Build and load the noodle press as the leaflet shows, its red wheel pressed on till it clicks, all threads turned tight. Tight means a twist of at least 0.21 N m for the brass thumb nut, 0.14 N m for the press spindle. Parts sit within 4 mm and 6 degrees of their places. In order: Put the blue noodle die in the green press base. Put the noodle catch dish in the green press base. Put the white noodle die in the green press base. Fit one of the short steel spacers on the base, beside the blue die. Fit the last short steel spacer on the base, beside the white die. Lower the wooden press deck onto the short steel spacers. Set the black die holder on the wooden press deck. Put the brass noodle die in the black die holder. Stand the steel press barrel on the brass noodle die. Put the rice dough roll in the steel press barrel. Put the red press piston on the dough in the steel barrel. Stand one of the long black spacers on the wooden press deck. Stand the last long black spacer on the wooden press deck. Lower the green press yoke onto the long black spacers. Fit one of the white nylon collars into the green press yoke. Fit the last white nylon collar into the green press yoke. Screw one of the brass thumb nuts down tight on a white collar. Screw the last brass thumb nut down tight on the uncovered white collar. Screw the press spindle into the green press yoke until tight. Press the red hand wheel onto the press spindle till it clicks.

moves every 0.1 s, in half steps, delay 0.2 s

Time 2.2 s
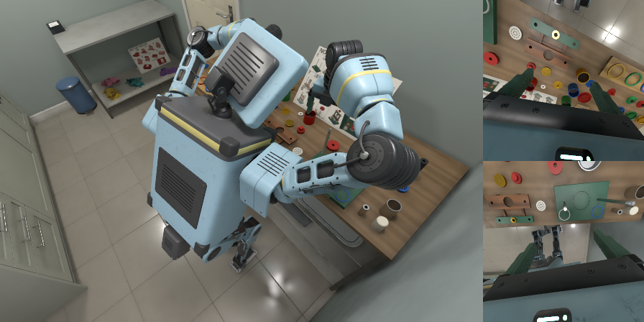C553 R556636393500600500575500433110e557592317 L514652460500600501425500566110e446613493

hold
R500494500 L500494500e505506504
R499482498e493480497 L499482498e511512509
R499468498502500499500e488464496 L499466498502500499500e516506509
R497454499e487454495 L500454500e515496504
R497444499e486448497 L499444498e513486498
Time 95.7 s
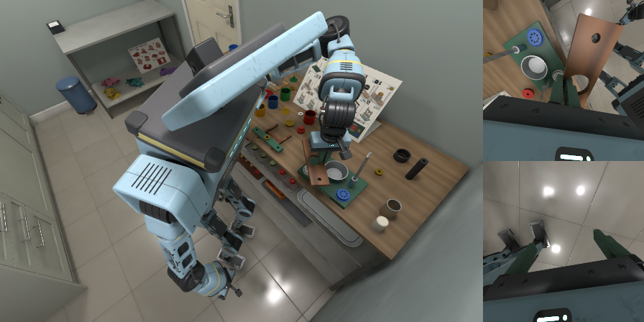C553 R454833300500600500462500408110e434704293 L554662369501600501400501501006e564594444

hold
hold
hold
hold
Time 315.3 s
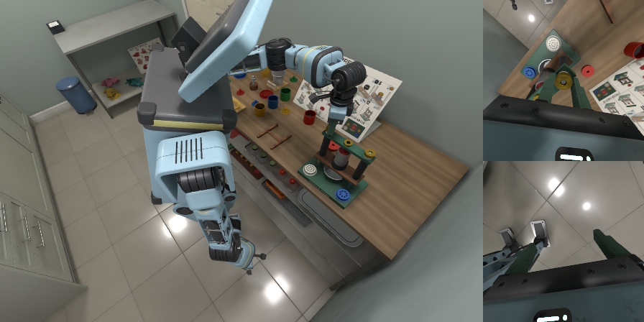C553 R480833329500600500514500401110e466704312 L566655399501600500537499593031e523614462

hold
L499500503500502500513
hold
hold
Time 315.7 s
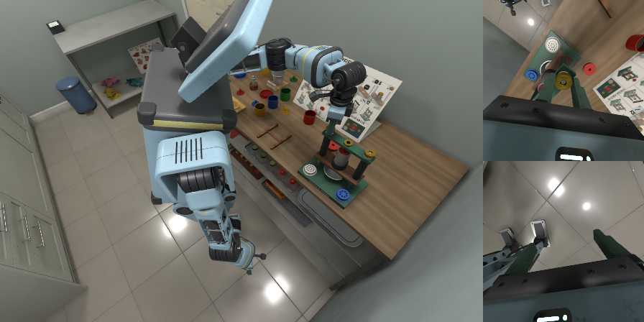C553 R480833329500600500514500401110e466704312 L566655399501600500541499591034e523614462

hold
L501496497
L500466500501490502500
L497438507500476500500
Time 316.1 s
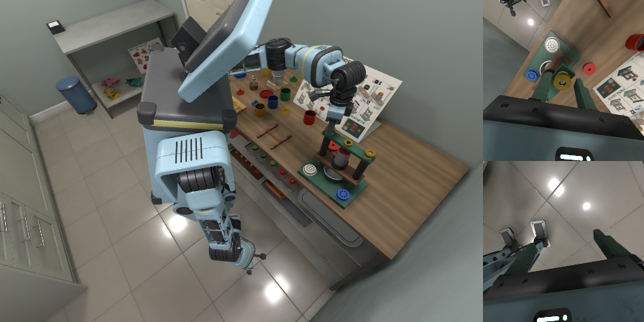C553 R480833329500600500514500401110e466704312 L566655399501600500542500591044e523614463

L484444533500450500500e487448538
L468468566500426500500e487458577
L461490591500416500500
L456508598500418500500
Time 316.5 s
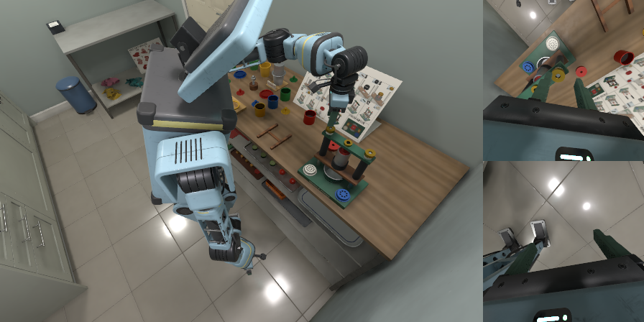C553 R480833329500600500514500401110e466704312 L564644404501600501515499599044e522607465

L456516598500422500500
L455520600500424500500
L455522600501426502500
L456522598499428503500
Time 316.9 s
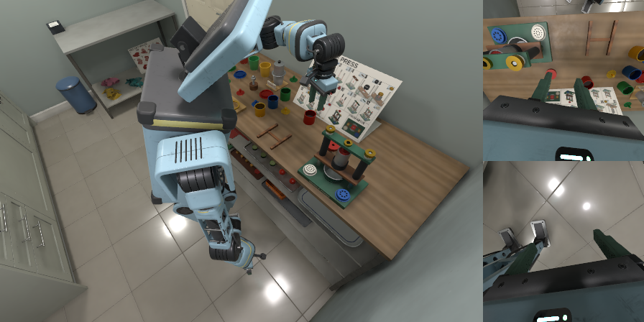C553 R480833329500600500514500401110e466704312 L554646426502600500455501589044e517606489

L456522598498428501500e441508594
L455522597500426500500e435506589
L455520597501428502500e432510581
L456522598501428502500e428512574
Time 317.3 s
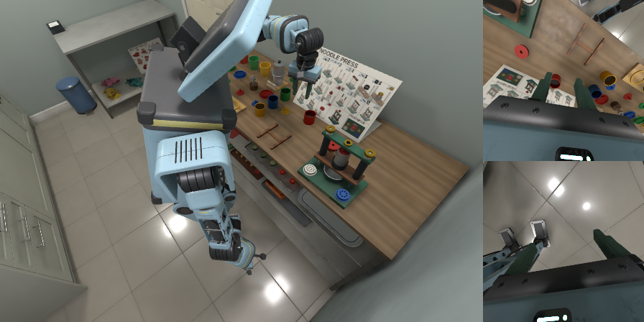C553 R480833329500600500514500401110e466704312 L545651448501600500415501552044e506609511

L456522598500428500500
L456522598500428500500
L456524598501428502500
L456522598501428502500
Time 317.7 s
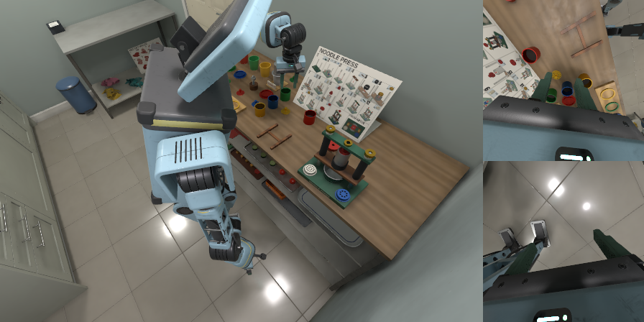C553 R480833329500600500514500401110e466704312 L535656469501600500400501499044e489611528

L455520597501430502500
L457520596500430500500
L456522598500428500500
L456522598501428502500
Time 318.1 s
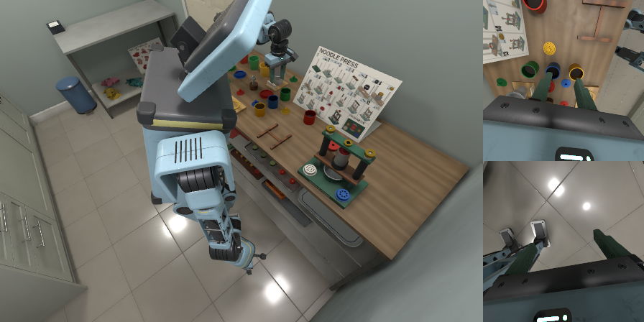C553 R480833329500600500514500401110e466704312 L525660491501600500416501447044e469616540

L456522598501428502500
L458522597500430500500
L458522597502428499500
L456524598503428501500
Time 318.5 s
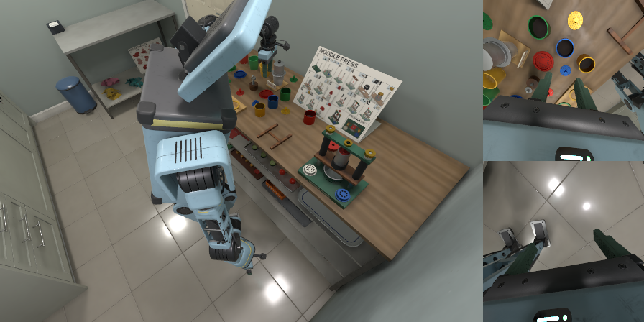C553 R480833329500600500514500401110e466704312 L516666513500600500457500410044e448621545

L456528598501426502500
L457530596500426500500
L461534591500426500500
L464538581501428502500e461510496
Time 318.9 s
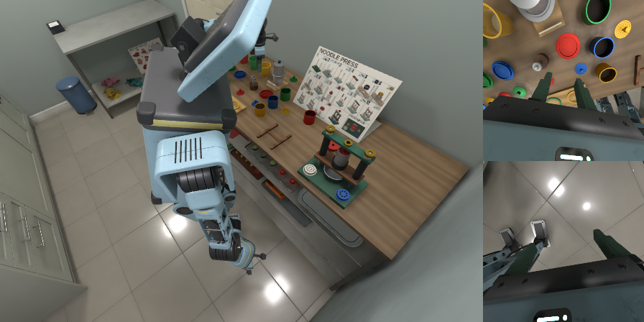C553 R480833329500600500514500401110e466704312 L506671535500600500512500401044e431624545

L474540557503442501500
L486536529502458499500
L495522511500478500500
hold
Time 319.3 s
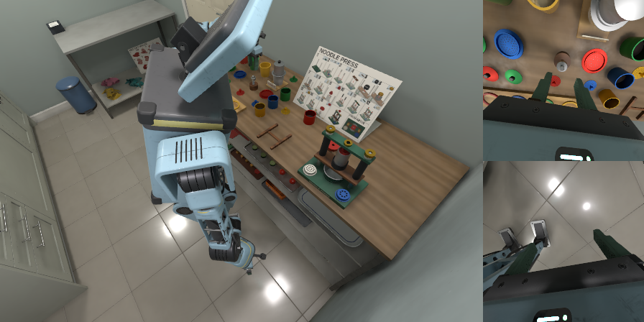C553 R480833329500600500514500401110e466704312 L499680550500600500557500418044e422626544

hold
hold
L502522499
L501546497
L501554497
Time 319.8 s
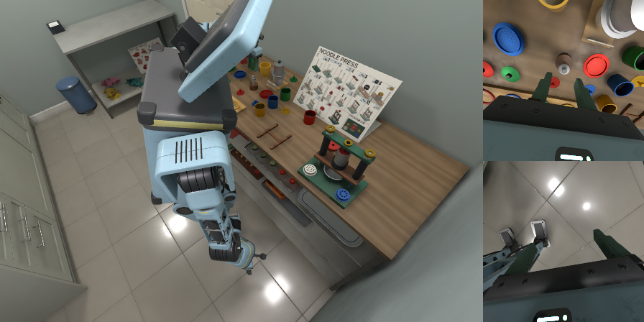C553 R480833329500600500514500401110e466704312 L499682551500600500562500422044e422626543

L502550499
L502546499
L500540500
L500522500
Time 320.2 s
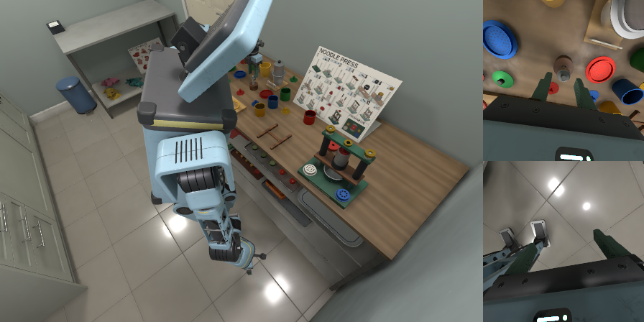C553 R480833329500600500514500401110e466704312 L499692551500600500562500422044e423626544

hold
L500500500
hold
L500500500501500502460
L500500500501500502460
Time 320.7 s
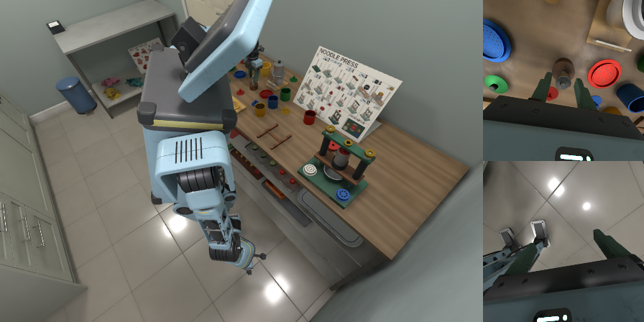C553 R480833329500600500514500401110e466704312 L499698551500600500562500421044e424626544

L500500500500500500464
hold
L500496500
L500476500
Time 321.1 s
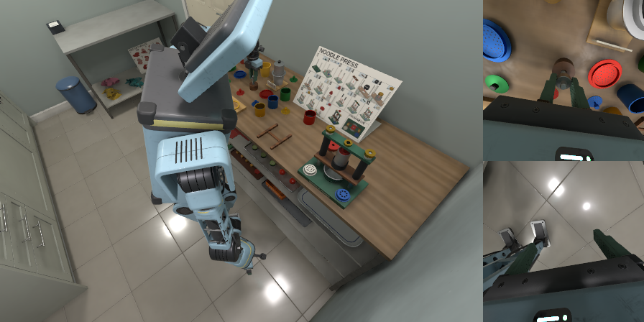C553 R480833329500600500514500401110e466704312 L499698551500600500562500422027e424626544

L502454499
L500444500
L500442500
L500450500e494506502
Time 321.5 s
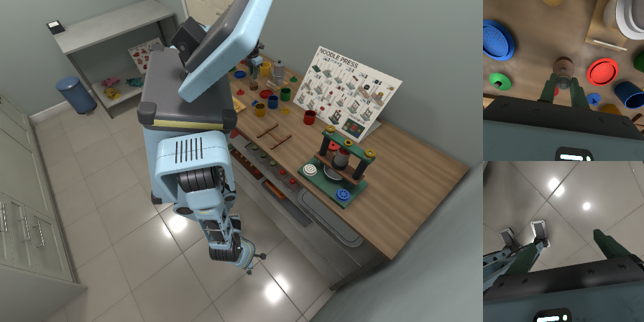C553 R480833329500600500514500401110e466704312 L500693551500600500562500422027e423626544

L500462500
L500478500
hold
hold
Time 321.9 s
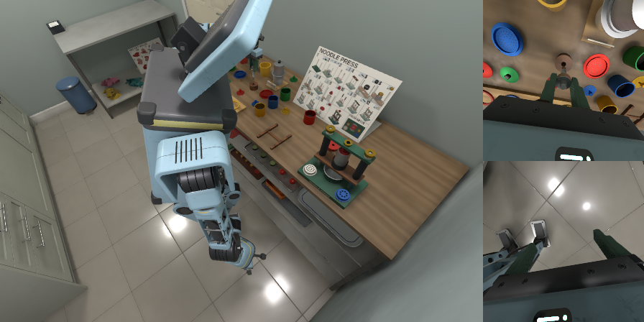C553 R480833329500600500514500401110e466704312 L499682551500600500562500422027e422626544

hold
B501498495
B504495480
B507490463
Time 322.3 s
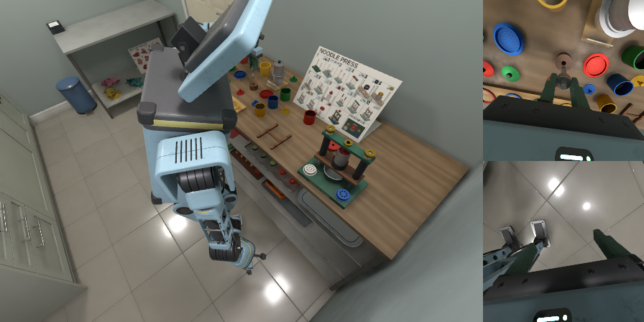C553 R480833329500600500514500401110e466704312 L499681551500600500562500421027e422626544

B509487451
B510486451
B508489461
B504494480
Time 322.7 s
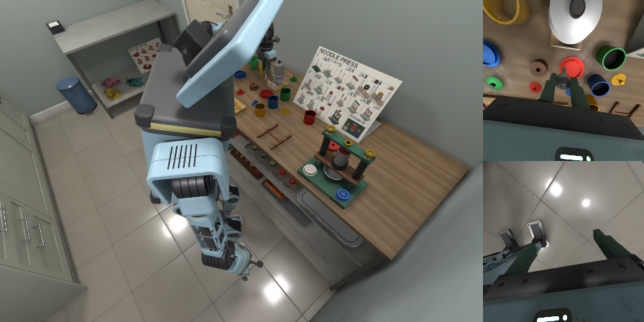C553 R475833320500600500502500400110e461704306 L521681538500600500552500415027e440626541

hold
hold
hold
hold
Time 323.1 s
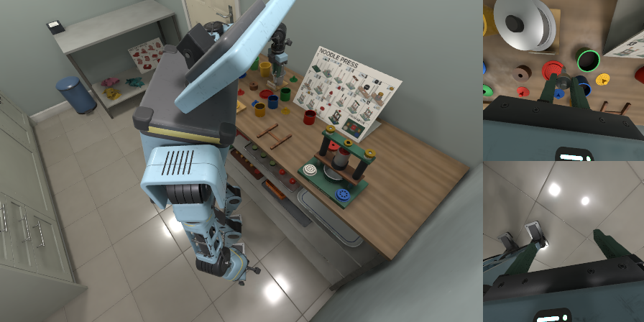C553 R473833316500600500497500400110e456704302 L530681532500600500548500412027e453626538

hold
hold
hold
L517490476500494500500
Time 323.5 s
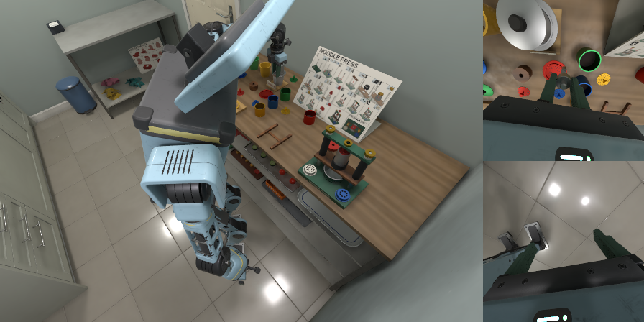C553 R473833317500600500497500400110e456704302 L530681532500600500548500412027e453626538

L537478448500488500500
L552472428500486500500
L557468417500484500500
L558466416500482500500
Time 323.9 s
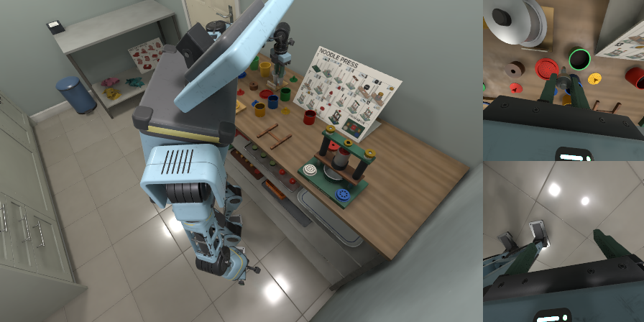C553 R473833317500600500497500400110e456704302 L535678525500600500553500415027e457625538

L558466416500482500500
L557466414500482500500
L557466414500482500500
L556466412499480498500e583478469
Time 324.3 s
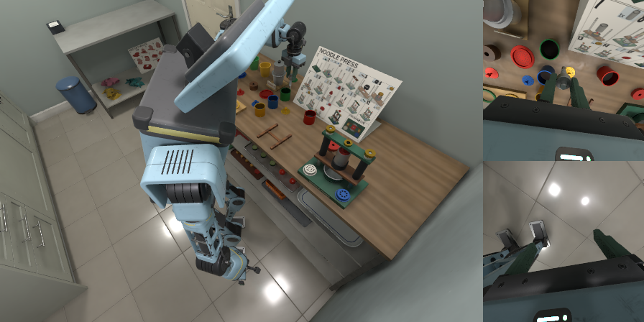C553 R473833317500600500497500400110e456704302 L548671506500600500564500423027e475623536

L553466412499480498500e580474464
L551464411500482500500e581478459
L547466409500482500500e579480453
L543466407500482500500e572480450
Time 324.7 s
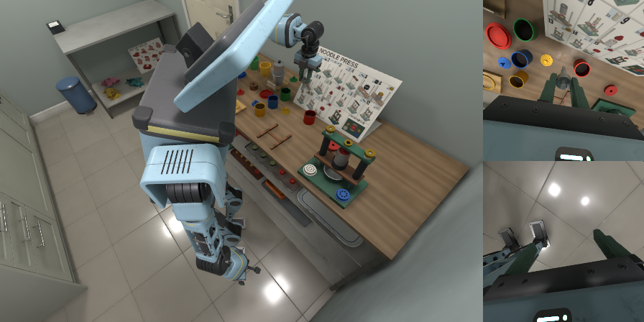C553 R473833317500600500497500400110e457704303 L560663486500600500574500433027e493619529

L540462404499480498500e571472441
L536468405500480500500
L533464404499482498500
L528468400500482500500
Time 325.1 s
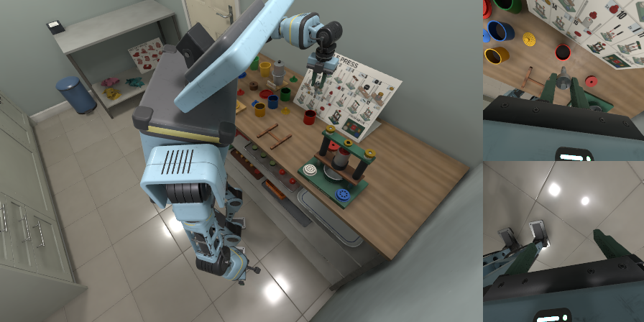C553 R473833317500600500497500400110e457704302 L569655465500600500584500445027e510614518

L524466401500482500500
L520464399499482498500
L515464399499480498500
L512466397500480500500
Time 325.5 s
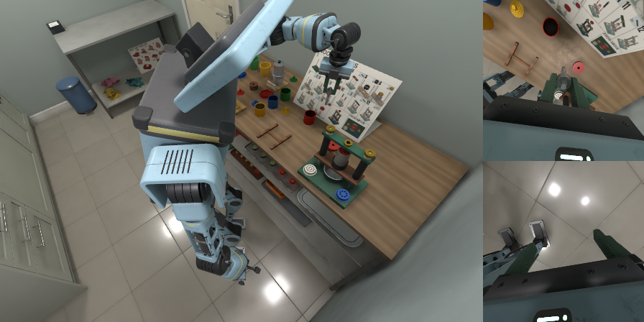C553 R473833317500600500497500400110e457704303 L575648443500600500590500457027e523609502

L509468397500482500500
L506468396500482500500e525468412
L504468397499482498500
L504470397499482498500
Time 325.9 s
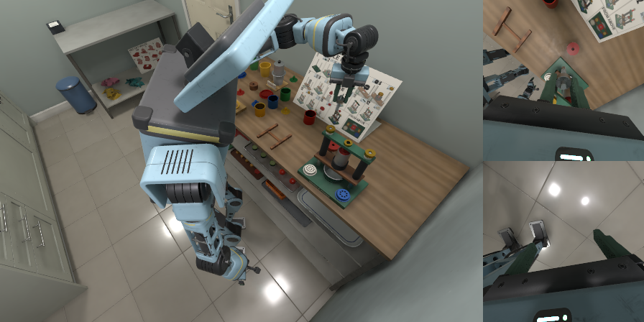C553 R473833317500600500497500400110e457704303 L577641420500600500596500471027e532604483

L503472396500480500500
L505480399500480500500
L504488404499480498500
L502506433499484498500
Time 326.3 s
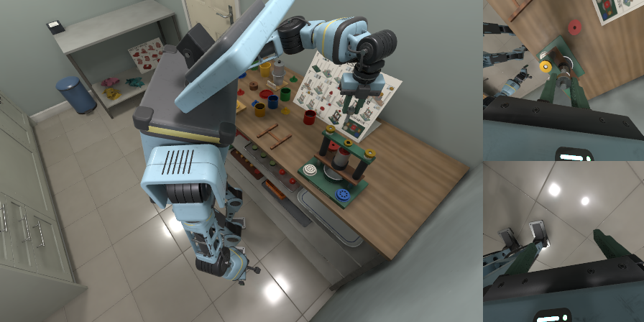C553 R473833317500600500497500400110e456704302 L578634397500600500599500486027e535598462

L501520463500488500500
L501516487500494500500
hold
hold
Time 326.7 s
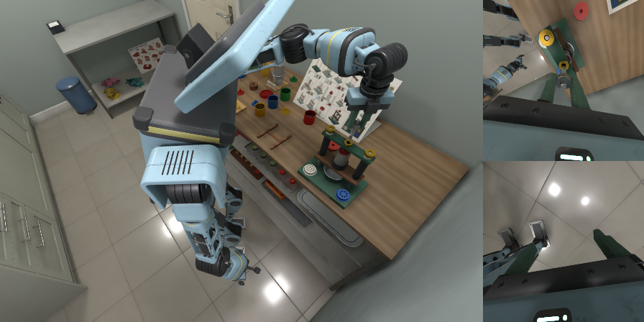C553 R473833317500600500497500400110e456704302 L578636384500600499600500497027e535598447

hold
hold
hold
L501500502
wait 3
L498510501
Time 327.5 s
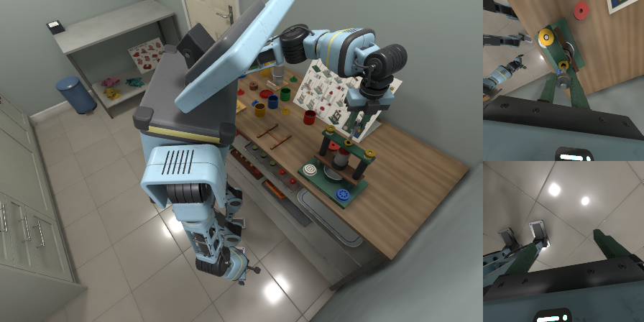C553 R473833317500600500497500400110e456704302 L578636384501600499600499497027e535598447

L498520501502498499500
L501522502
L500518500
L500518500
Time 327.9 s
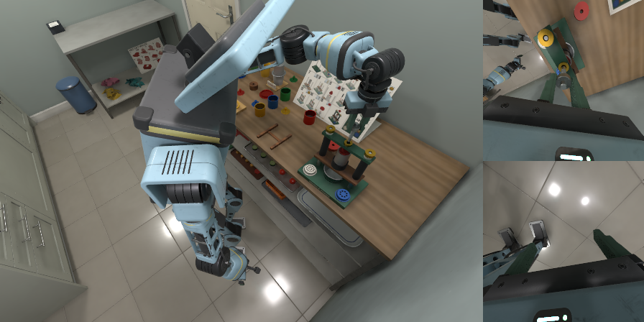C553 R473833317500600500497500400110e456704302 L578639384501600500600499498027e536599447

L500518500
L500516500
L500514500
L500508500
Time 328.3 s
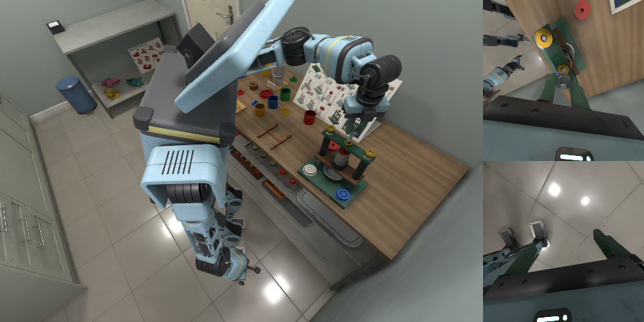C553 R473833317500600500497500400110e456704302 L578643384501600500600499498027e536601448

hold
hold
L498502501500544500504
L498502501500588500500
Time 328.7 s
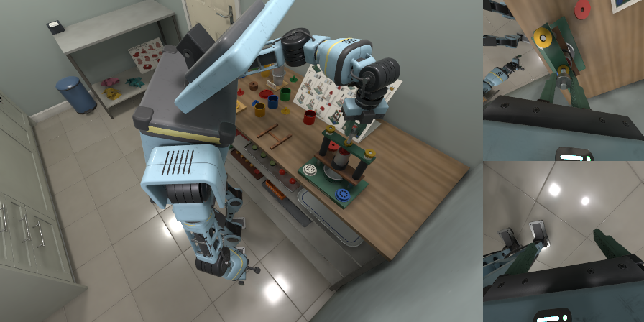C553 R473833317500600500497500400110e456704302 L578645384501600500600499498027e537602448

L499502503501604502500
L499502503501604502500
L499502503501604502500
L499502503501604502500
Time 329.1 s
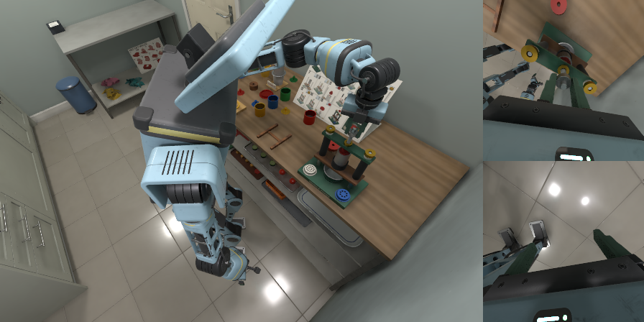C553 R473833317500600500497500400110e456704302 L578645384501600500580499439027e537603449

L499502503501604502500
L499502503501604502500
L499502503501604502500
L499502503500604500500
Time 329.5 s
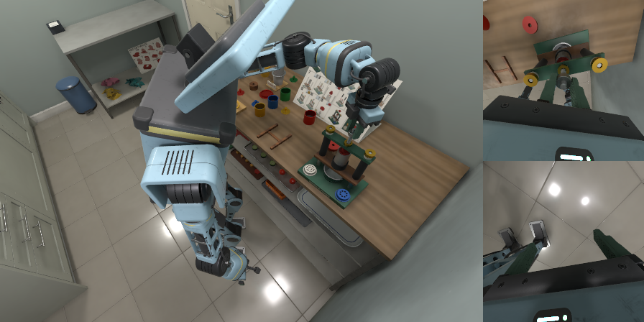C553 R473833317500600500497500400110e456704302 L578645384501600500513500401027e537605449

L499502503500602500500
L499502503503602501500
L499502503503604501500
L499502503500604500500
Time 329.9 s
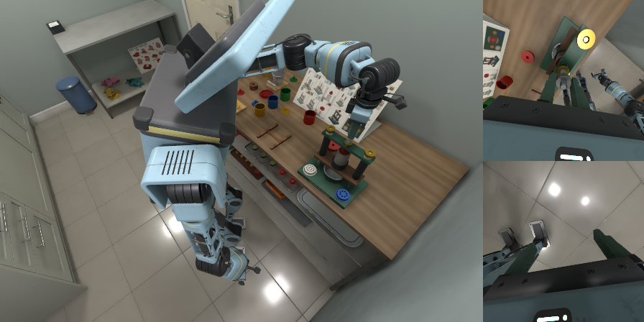C553 R473833317500600500497500400110e456704302 L578645384501600500439500421027e538606449

L499502503500604500500
L499502503500604500500
L499502503500604500500
L499502503502604499500
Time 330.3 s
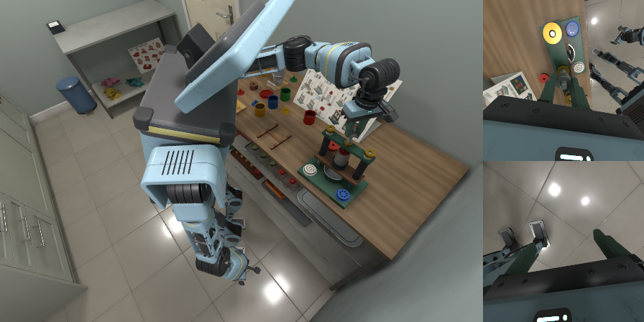C553 R473833317500600500497500400110e456704302 L578645384501600500401501488027e538607448

L499502503502604499500
L499502503500604500500
L499502503500604500500
L499502503502604499500
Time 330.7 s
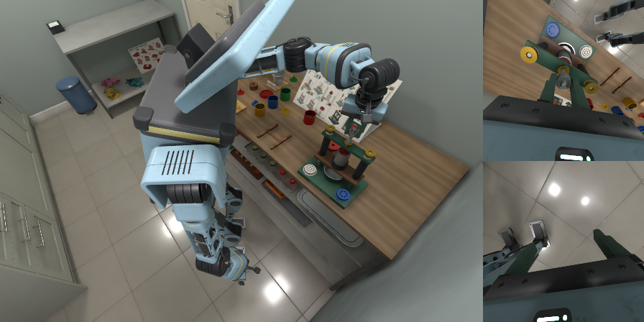C553 R473833317500600500497500400110e456704302 L578645384501600500422501563027e538608448

L499502503502604499500
L499502503501604502500
L499502503501602502500
L499502503500604500500
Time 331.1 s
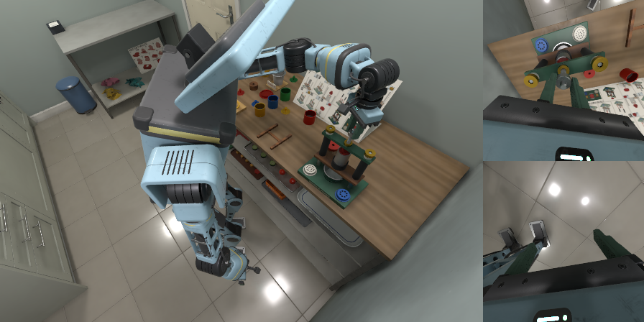C553 R473833317500600500497500400110e456704302 L578645384501600500490500600027e538609448

L499502503500604500500
L499502503500596500500
L499502503500560500500
L499502503502520499500
